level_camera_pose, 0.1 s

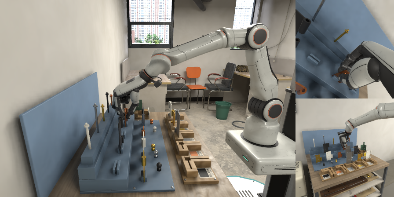R -104 304 750, -10 98 17, -99 -9 -5, 0, tips 21 54 176, 34 75 178, 9 75 178, -14 57 93, -30 56 84. Base. Camera 359, 0 29 96, 100 0 0
R474576438490598517401491495000t500500500i500500500m500500500r500500500l500500500 B500500500

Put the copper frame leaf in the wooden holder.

R474576438490598517401491495001t503522491i497488495m499490494r500500496l501500496
